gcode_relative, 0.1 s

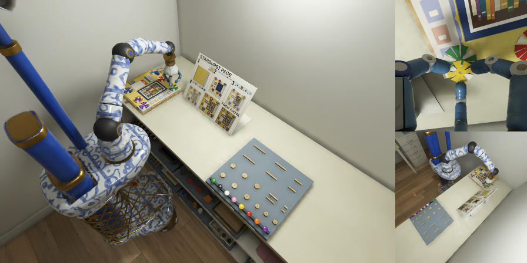R 588 231 53, 0 0 -100, 71 71 0, 33, tips 0 -26 132, 21 12 133, -21 12 133. Base. Camera -66 -693 983, 42 45 -79, 72 -69 0

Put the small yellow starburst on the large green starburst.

G91 G1 X0.5 Y-0.7 Z-7.3 A0.4 B-0.1 C-0.5 S30.8
